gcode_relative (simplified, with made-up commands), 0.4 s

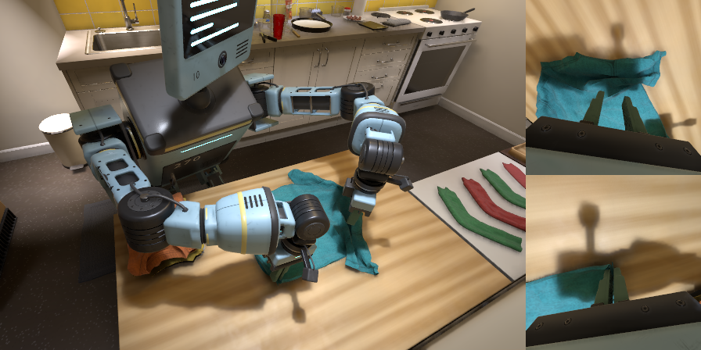R 570 -26 30, -4 -27 -96, -13 -95 27, 4. L 579 217 108, -4 5 -100, 57 -82 -7, 33. Base. Camera 782 -251 648, -58 45 -68, 58 81 4

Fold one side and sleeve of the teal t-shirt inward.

T1 G91 G1 X0.0 Y0.0 Z0.0 A0.0 B0.0 C0.0 S6.4
T2 G91 G1 X64.5 Y-15.6 Z-19.7 A-2.4 B-1.8 C11.0 S33.0
